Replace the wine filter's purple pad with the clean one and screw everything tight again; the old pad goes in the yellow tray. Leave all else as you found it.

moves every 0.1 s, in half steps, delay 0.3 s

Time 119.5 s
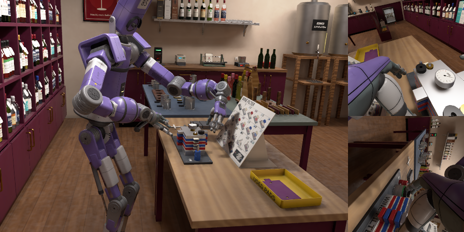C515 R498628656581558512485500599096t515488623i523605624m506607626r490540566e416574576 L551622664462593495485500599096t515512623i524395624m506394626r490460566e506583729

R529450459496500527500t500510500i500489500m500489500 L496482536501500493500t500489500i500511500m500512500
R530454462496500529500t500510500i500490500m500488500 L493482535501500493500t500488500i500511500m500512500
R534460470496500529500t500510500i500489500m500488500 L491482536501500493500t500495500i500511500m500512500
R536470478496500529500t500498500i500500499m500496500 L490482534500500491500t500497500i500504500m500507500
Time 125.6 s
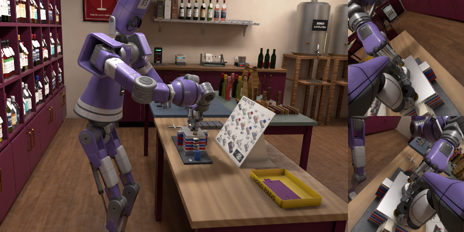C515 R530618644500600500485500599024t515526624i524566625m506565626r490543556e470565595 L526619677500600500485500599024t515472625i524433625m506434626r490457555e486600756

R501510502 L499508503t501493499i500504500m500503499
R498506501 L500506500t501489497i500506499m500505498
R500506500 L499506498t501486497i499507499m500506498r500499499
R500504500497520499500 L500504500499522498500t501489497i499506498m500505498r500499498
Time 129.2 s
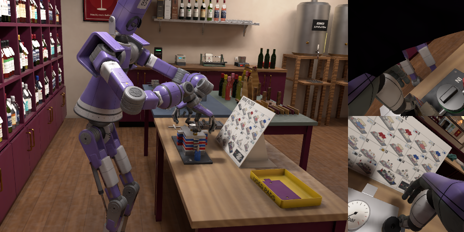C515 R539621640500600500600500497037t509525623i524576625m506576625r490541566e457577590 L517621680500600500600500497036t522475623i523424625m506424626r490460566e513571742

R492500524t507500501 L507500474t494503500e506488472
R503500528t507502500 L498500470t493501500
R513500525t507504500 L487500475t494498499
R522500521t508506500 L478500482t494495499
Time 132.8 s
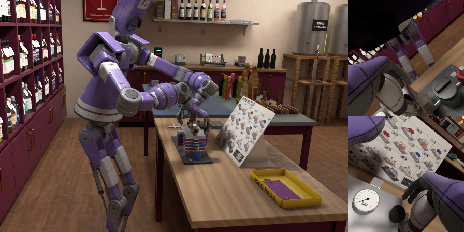C515 R534622643500600500600500497048t510514624i524576625m506576625r490541566e456579591 L522622678499600500600501498048t522486625i523424625m506424626r490460566e515568736

R530500510t504505500 L470500490t497494500
R532498497t503508500 L470500502t498493500
R530498485t501510500 L472500516t500491500
R522500473t498511499 L479500526t503491500
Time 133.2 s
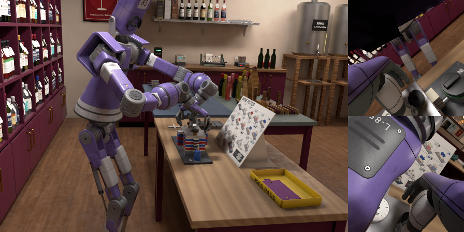C515 R536622648500600500600500497053t514508624i524576625m506576625r490541566e459580594 L520622673500600500600500498051t514490624i523424625m506424626r490460566e515568733

R512500465t494510499 L489502532t506492500
R499502458t491505499 L505502536t509495500e502496535
R486504462t489499500 L517504534t509500500e503492528
R473504473t491495501 L529502526t508504501
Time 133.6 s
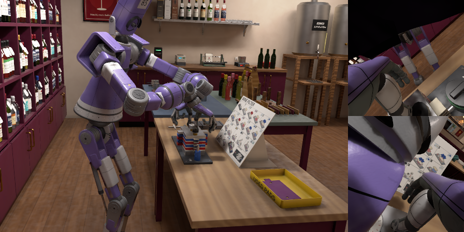C515 R542621646500600501600500497042t523519624i524576625m506576625r490541566e461578595 L513621675500600500600500497042t508481624i523424625m506424626r490460566e514570739

R465504488t494492501e475494477 L534502514t506508501
R464504500t497490501 L538502499t503510502
R463504512t500490501 L538500487t499511501
R465500524t502493501 L537498475t497508501
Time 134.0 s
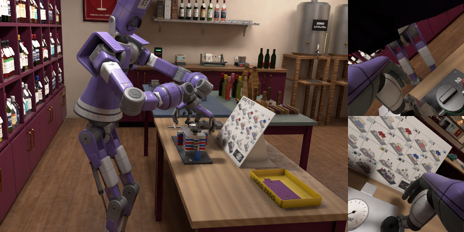C515 R539621640500600500600500497036t512525623i524576625m506576625r490541566e457577590 L517622681500600500600500497035t518474623i523424625m506424626r490460566e514569743

R472500525t504499500 L529500474t496504500
R485500514t504502500 L514500484t496499500
R496500504t503503500
Lt499497500
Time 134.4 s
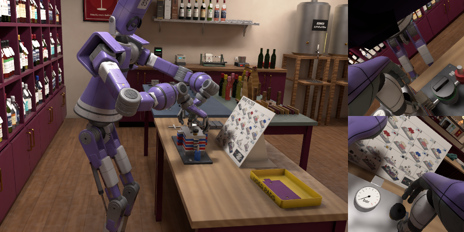C515 R532622643500600500600500497047t511514624i524576625m506576625r490541566e454579590 L524622678499600500600501498046t518485625i523424625m506424626r490460566e515567735

hold
R500500500500480500500t500501500m500499500 L500502500500480500500m500501499
R500502500500438500500t500507499i499497500m500496499 L500502500500438500500t500493499i500503500m500504499r500500499
R500502500499408503500t500502500i500499500m500498500 L501502502500408500500t500498500i500501501m500502500r500500501e489518586
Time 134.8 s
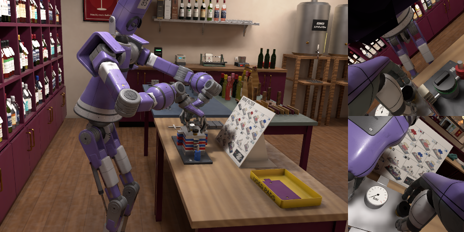C515 R530622644500600500600500497044t515517624i524576625m506576625r490541566e454579590 L525622677499600500600501498044t515483625i523424625m506424626r490460566e515567734

R500500500501400502500t500505499i500498500m500497499e510434466 L501500502500400500500t500493499i500502500m500503500r500500499
R500498500502402499500t501513497i500493499m500493498r500500498e526424476 L500500500498404501500t500501500m500500501r500500501
R503498496502408499500t500499500i500499500m501500500r500500501 L500500500498408501500
R503498496502412499500m500502501r500500501 L500500500500410500500m500499500
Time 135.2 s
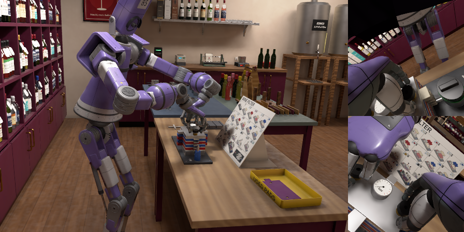C515 R530622645499600499590501543038t515521624i524574625m506574625r490541566e454570584 L525622677500600501590500543038t515479624i523426626m506426625r490460566e513570749

R503498501503408501500t499492502 L500500500500408500500
R501498502503400501500t499497501 L500500500497402499500
R501500502500396500500t500499500 L500500500497398499500e461524551
R503500501500396500500t500501500 L504500500499396498500
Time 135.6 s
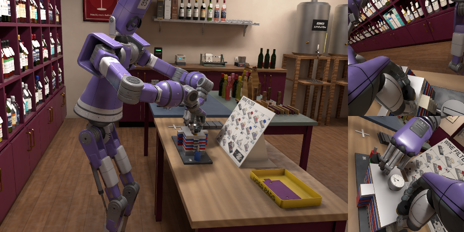C515 R530622644500600499544501590036t515521624i524572625m506573625r490540566e461564586 L526622676500600501543499590038t515480624i523427625m506426626r490460567e508572765

R502502499501396502500 L505502497500394500500
R498502501498394501500e574480586 L503502496500392500500
R496502502497392499500m502505501 L500500500500392500500
R499500503497388499500 L500498500500388500500
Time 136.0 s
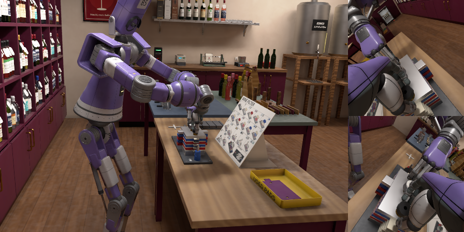C515 R531622644501600500471500596037t515520624i524573625m505570625r490541566e476564600 L525622677500600500471500596038t515480624i523427625m506427625r490460567e500578772

R500502500498390501500m500501500 L500502500500390500500
R501500497496390500500e535476570 L500502500502390499500e489550403
R499500498496410500500 L497502499502408499500
R501498497497452499500 L497500499504452498500
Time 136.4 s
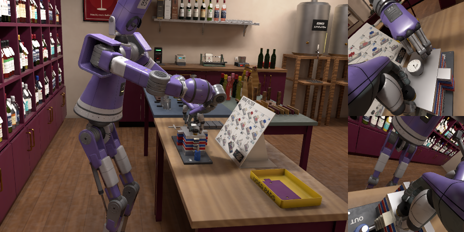C515 R531622645500600502412500547039t515520625i524573625m507574625r490541566e487560619 L525622677500600499412500547038t515480624i523427625m506426625r490460567e496590760

hold
L500502500503498501500
Rt500506500i500496500m500495500 L500500500t500495500i500504500m500505500
hold
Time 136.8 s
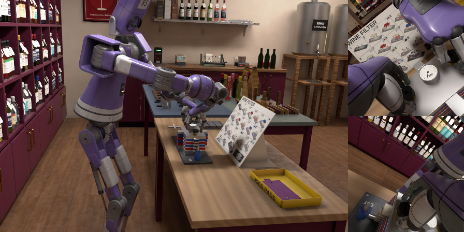C515 R531622644500600501400500497039t515520625i524573625m506574625r490541566e490557624 L525622676501600499400501498038t515480624i523427625m506426625r490460567e495595749

Ri500496500m500495500 L500498500i500504500m500505500
Rt500505500i500496500m500495500 Lt500496500i500504500m500505500
Rt500500499i500496500m500495500 Lt500501500i500504500m500504500
Rt500504499i499500500m500499500 Lt500499500i500499500m500501500
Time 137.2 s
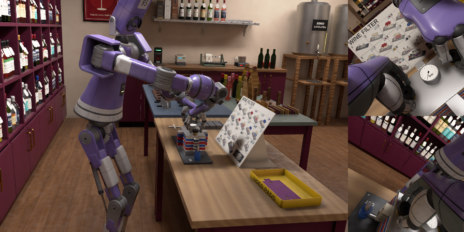C515 R531622644500600500400500497030t515525625i524569625m506570625r490541566e490557624 L525622676500600500400500497031t515476624i523430625m506430625r490460567e495595748

Rt501513497i499497499m500495498r500500498 Lt500490497i500502499m500503498r500500498
Rt502523493i499492498m500491496r500500497 Lt501480495i499507498m500508497r500500497
Rt502526491i499490497m500489495 Lt502475492i499511497m500511495
R498498501i499489497m499488495r500500497 Lr500500497
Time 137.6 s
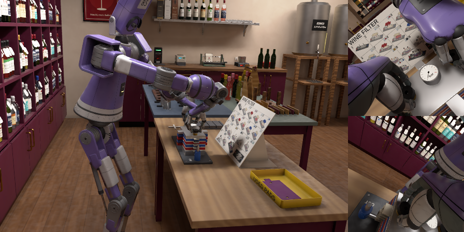C515 R531622644500600500400500497026t515526624i523567625m506567625r490541566e490557624 L525622676500600500400500497027t515475624i523433625m506434625r490460566e495595748

R498498501500506500500r500500497 L501500502500508500500t502476492i499510497m500512496r500500497
R498500501500522500500 L500500500500522500500r500500497
R498500501500548500500r500500497 L500502500500548500500r500500497
R498500501500582500500 L502502499500582500500r500500497e514460580
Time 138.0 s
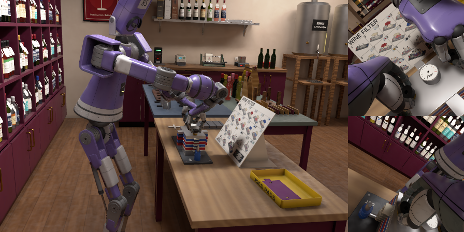C515 R531622644500600500400500499023t516528624i523565625m506566625r490541562e490557624 L525622677500600500400500499023t516473624i524435624m506435624r490460562e495595749

R498500501500606500500 L500502500500606500500
R499502503500614500500t502524492r500501497e453520412 L500502500498614501500r500499498
R501500502503612501500 L500502500499612503500
R501500502503608501500t501521494i499492498m500490497 L500502500499610503500
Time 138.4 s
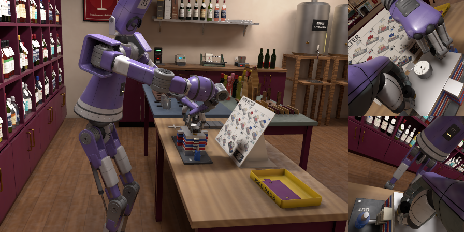C515 R531622644501600499414501550023t515528624i524565625m506566625r490541559e486560616 L525622676501600501413500550023t516473624i524435624m507435625r490460559e497588763

R501500502502606499500t501522493r500501499e427516413 L500502500498606501500r500499499e535436516
R501500502500604500500t501521494 L501502502498604501500
R502502499500600500500r500501499 L503502501498600501500
R502502499502596499500t501520494i499493498m500491497 L502502499499596503500t501476492r500499499
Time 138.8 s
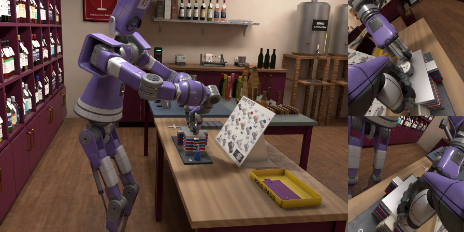C515 R530622644500600499475501597023t515528624i524565625m506566625r490542556e473564597 L525622677500600501475499597023t516473624i524435624m507435625r490459557e503574772

R502502499499596498500t501518495m500492497e445488454 L500502500499596503500
R502502499500594500500t501517495i499494498e457496468 L500502500500594500500
R503502501502592499500t501516495m500492497e457530486 L500502500500594500500
R503502501502594499500e459568507 L499502498500596500500
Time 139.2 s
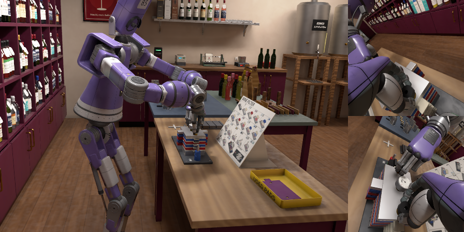C515 R530622644500600499544501590023t515528624i524565625m506567625r490543555e460563585 L525622677500600500544500590023t516473624i524435624m507435625r490457556e509570764

R502502499500600500500t501518495e471586530 L499502498502600499500
R504502498500612500500t502522493i498492498m499490496 L499502498502610499500e522474397
R503502496499618498500t503524492i498491498m499489496 L499502498502616499500
R503500496497610499500t504525492i498490498m499488496 L499500498502608499500e508464409
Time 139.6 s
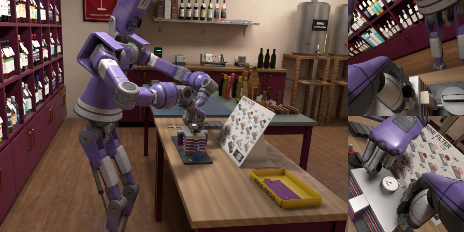C515 R530622645499600500591501542023t514528624i524565624m507567625r490543555e452574585 L525622677500600499591501541023t516473624i524435624m507435625r490457556e515568747

R503500496497576499500i499490497 L499500498502574499500
Rt503524492
R500502496498506501500t502521493i499493497m500491496 Lt500477493i498509498m499510496
Rt501518495i499494498m500492497
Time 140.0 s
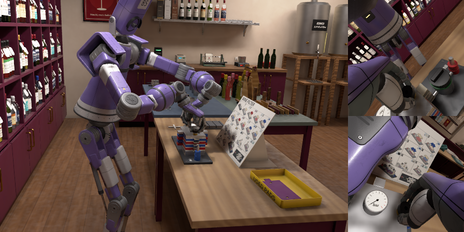C515 R531622645500600501596500471023t515528624i523564625m506566625r490543555e456585596 L526622677499600500596501471023t516473624i524435624m507435625r490457556e517562729

Rt501514497i499496499m500494498 Lt500482495i499507499m499508497
R500500496t500505499i500498500m500497499 L499500498t500493498i500503499m500503499
R501498497t500500499i500500501m499500500 Lt501500500i500500499m501500500
R501500497498486501500t500499500i500501500m500501500 L499500498500486500500t500501500i500499499m501499500e503496510
R501502497500466500500t500499500i500502500m500502500 L500500500500468500500t500501500i500498500m500498500
R499502498501434502500t499499500m500503500 L500502500499436498500t500501500i500498500m500498500
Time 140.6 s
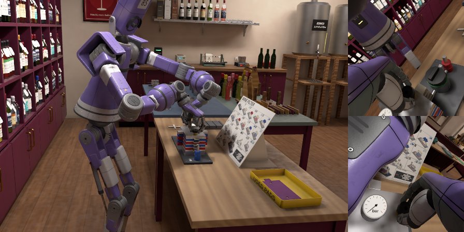C515 R530622645500600500595500468025t516526625i524565625m506566625r490543555e456585597 L525622677499600500595501469024t516474624i524435625m506434625r490457556e517562728

R499502498499406503500t499496500i500505500m500505500r500500501 L500502500499406498500t500504500i500495501m500495500r500500501
R499502498501394502500i500505500r500499505 L501500502500394500500t499504500i500494501m500495500r500502505e492514596
R498502501501392502500t500497500i500504500m500503500r500497506e500442460 L501500502499394503500t499503500r500503506
R500500500503398501500r500497507 L501500502498400501500t499501500i500499500r500502507
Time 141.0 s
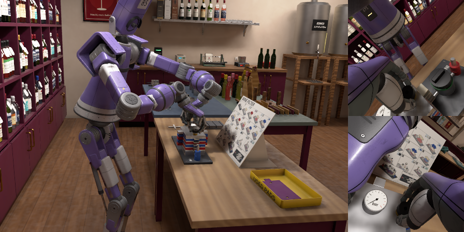C515 R531622644500600500600500501030t516524625i524568625m506569625r490543555e452580589 L525622676500600500600500501029t516476624i524432625m507432625r490457556e517563738

R501500497503402501500t500501500r500499505 L501502502500404500500r500501505
R504496498504404498500r500500504 L500500500500404500500
R501498502502402499500 L498502501498404501500r500500502e475492575
R501498502503404501500 L499500503497404499500e474496564
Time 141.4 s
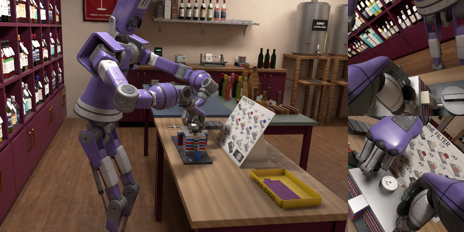C515 R530622644499600499573501569037t515521625i524572625m506572625r490540563e455571585 L525622677500600501572500569037t515479624i524427625m507427625r490460563e513565758

R501498502501406502500r500500501 L501500502499408498500
R502502499500408500500 L502502499500408500500
R504500498500408500500 L503500496500406500500m498497500
R498502501500400500500m501502500e573472573 L501502497500400500500
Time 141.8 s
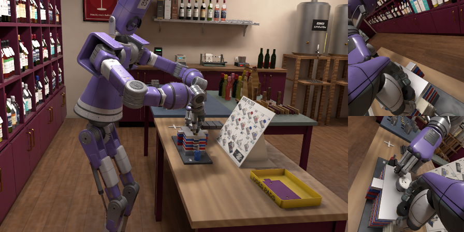C515 R530622644500600500510500599036t515521625i524572625m506573625r490540565e466569593 L525622677500600501510500599036t515479624i524428625m508429625r490460566e508565771

R496500502497398499500 L500500500499398498500
R498500501497390499500m501504501 L500498500499390498500
R502502499497388499500m500501500 L502500499500386500500m501501500
R502500499497384499500e545464580 L502500499500382500500
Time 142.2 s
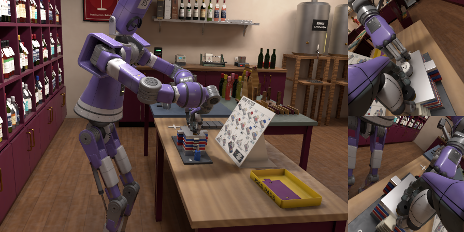C515 R531622644500600501444499583035t515522625i524572625m506571625r490540566e481564607 L525622677499600500444499583037t515479624i524428625m506427625r490460566e504573771

R501500497497396499500t500504500i500497500m500496500 L500500500502394499500t500496500i500503500m501502500
R501498497497438499500t500506500i500495500m500495500 L498500501504436498500t500495500i500505500m500504500
R500502500498480501500 L497502499504480500500t500495500i500505500m500504500
R502500499498514501500t500501500i500495500m500495500 L500500500503514501500t500496500i500505500m500504500
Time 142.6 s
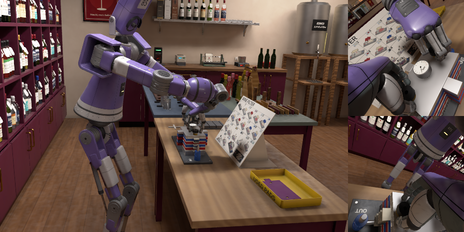C515 R531622645500600501401500516036t515522625i524572625m506573625r490540566e489558623 L526622676500600498401500516037t515479624i524428625m507428625r490460566e502586754

R500502500498538501500t500505499i499499500m500499500e496500484 L500502500500538500500t500496500m500504500
R500502500499572498500t501512497i499496499m500496499r500500498 L500502500500572500500t500495499m500501500e510464569
R500502500499600498500t502517495i499495498m500495497r500500497 L499502503502600499500t500485496i499506498m499505498r500499498
R499500498500614500500t503518495i499493498m500494497 L499500503502614499500t501477492i498510496m499509496r500500497
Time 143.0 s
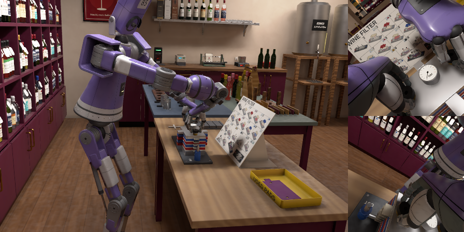C515 R531622644500600500400500506027t515525625i524567625m506568625r490540566e490558624 L526622676500600499400500506027t516475625i524434625m507432625r490460566e502586754

R499500498501616502500t504519494i499492498m499493497r500500497e441522404 L501502502501616502500t500476492i498510497m499510496
R497500499502610499500t504521493i499490497m499492497r500500497 L501500502499610503500t500476492i498512497m500511496r500500497e520428544
R497500499502606499500t505523492i498489497m500491497 L501500502498606501500r500500497e534410519
R498498501502598499500r500500497 L503500501498598501500e540408495
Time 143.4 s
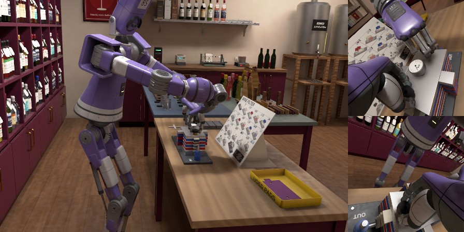C515 R531622644500600499422501562024t514528624i524567625m506567624r490540564e485561612 L525622676500600501422500562023t517472624i524435625m506434624r490459564e503577767

R498500501502590499500 L505500502498588501500t500477492r500500497
R498500501502586499500r500501497 L505500502498584501500t500479493i499510497m500509497
R498500501502588499500 L504500500500586500500t498481494i499509497m500507498r500499497
R498500501500592500500 L504500498500592500500t497483495
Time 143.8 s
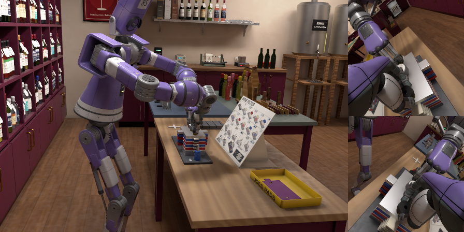C515 R531622644500600499493501600023t514529624i523567625m506566624r490540560e468564591 L525622677500600501494499600022t517472624i523436625m506434624r490460560e511558771

R499500503500590500500r500501499e456504471 L501500497500592500500t497485496i499508498m500507498r500499498e524506427
R499502503502590499500e459534489 L501500497501592502500t496486496i499507498m500506498r500499499
R500500504501592497500e459570512 L501500497501594502500r500499499
R501500502499602498500r500501499e470586533 L501500497500604500500t497486496i499506498r500498499
